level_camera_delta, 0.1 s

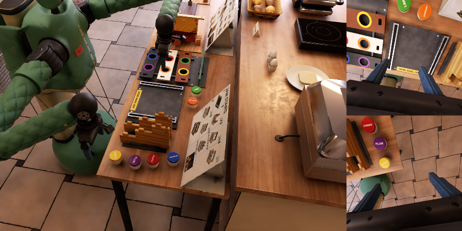R -275 886 634, 0 100 0, -17 0 -99, 110. L -24 904 1161, 0 100 0, -17 0 -99, 70. Base. Camera 1150, 2 75 66, 100 -2 0

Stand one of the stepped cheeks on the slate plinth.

R500501499 L495504455499500500470 B500500500
